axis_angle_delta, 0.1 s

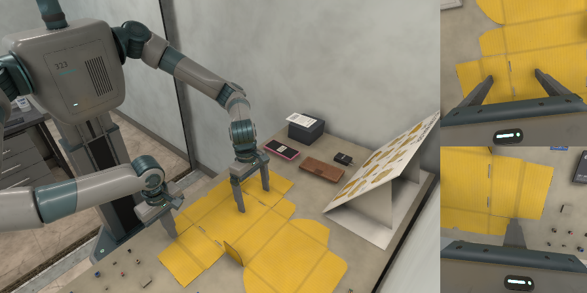R 564 -73 27, 1 6 -100, -5 -100 -6, 0. L 666 205 16, 17 -1 -98, -5 -100 0, 119. Base. Camera 1050 -301 715, -58 56 -60, 73 68 -8

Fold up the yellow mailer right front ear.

right position: -2.1 -0.5 -1.7; rotation: -0.99 0.16 0.00 3.2; gripper: 0.0
left position: 0.0 -0.1 -1.1; rotation: -0.96 -0.01 -0.28 0.2; gripper: 11.9
base: 0.0 0.0 0.0
